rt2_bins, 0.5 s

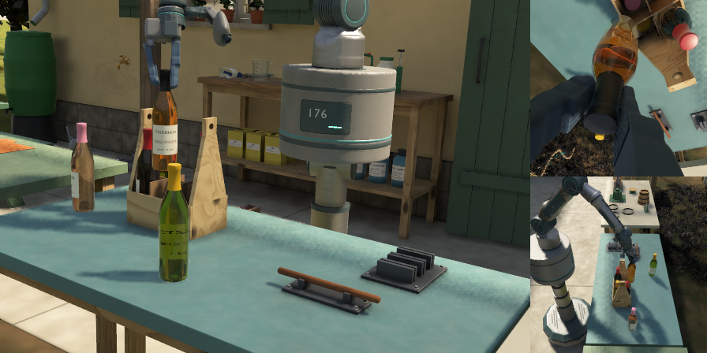R 547 -294 370, 28 13 -95, -43 90 0, 24. Base. Camera 1917 372 514, -93 -29 -23, -30 95 4

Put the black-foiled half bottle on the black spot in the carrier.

0 56 136 111 129 128 180 255 128 128 128
